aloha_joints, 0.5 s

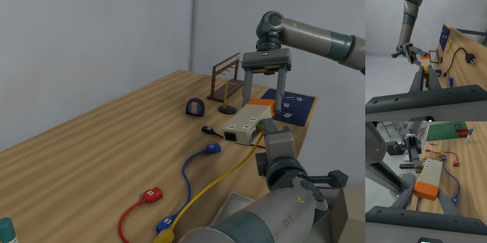R joints 110 82 -97 91 -43 96 -57, 478 -461 177, -6 69 -72, 95 -18 -25, 76. L joints 92 0 -107 114 -27 -40 -137, 453 -353 174, 21 -98 1, -26 -7 -96, 16. Torso joints 547. Camera 474 272 478, 26 -85 -45, -95 -31 4
[1.614, 0.001, -1.867, 1.992, -0.471, -0.697, -2.398, 0.13, 1.928, 1.425, -1.700, 1.590, -0.750, 1.671, -0.988, 0.59, 0.547]

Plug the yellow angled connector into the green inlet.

[1.625, -0.004, -1.871, 2.003, -0.460, -0.708, -2.405, 0.00, 1.930, 1.434, -1.697, 1.600, -0.762, 1.648, -0.958, 0.47, 0.547]
